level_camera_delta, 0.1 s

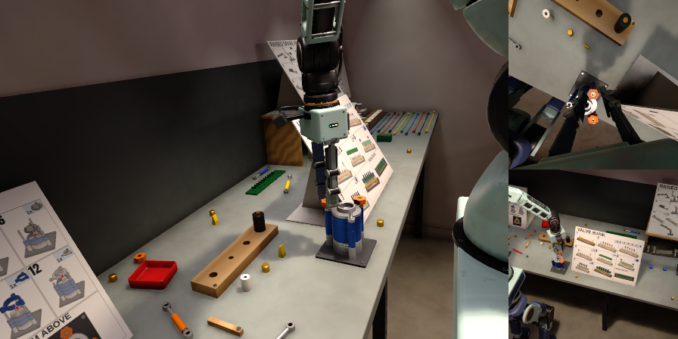R 119 283 646, 1 100 0, -25 1 97, 33. Base. Camera 411, -4 31 95, 99 12 0

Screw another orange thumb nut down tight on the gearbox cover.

R500499500499447501500 B500500500
